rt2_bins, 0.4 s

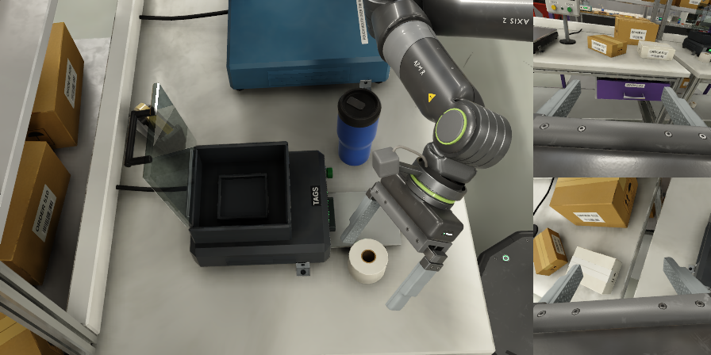R 476 -434 296, 67 -20 -72, -55 -78 -29, 110. L 591 343 141, 42 -90 -12, -90 -43 4, 110. Camera 753 -375 1004, -40 -30 -87, -50 86 -7

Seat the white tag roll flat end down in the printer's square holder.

0 108 126 54 123 130 117 0 128 128 128 128 128 128 0
